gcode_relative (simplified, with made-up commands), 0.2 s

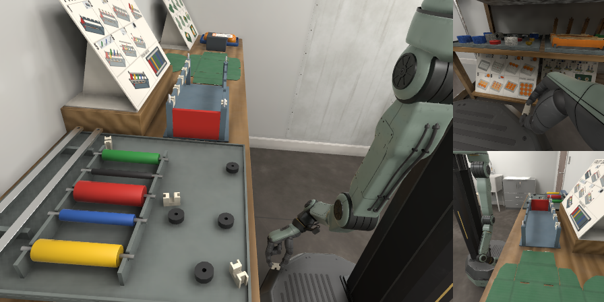R 210 -156 298, 8 55 -83, 99 -14 0, 12, tips 20 35 148, 20 79 150, 8 54 76, -14 51 68. Base. Camera 485 516 1268, -4 -83 -55, -100 0 8

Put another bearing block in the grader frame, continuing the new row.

G91 G1 X0.0 Y-0.1 Z8.0 A0.0 B0.0 C0.0 S0.0
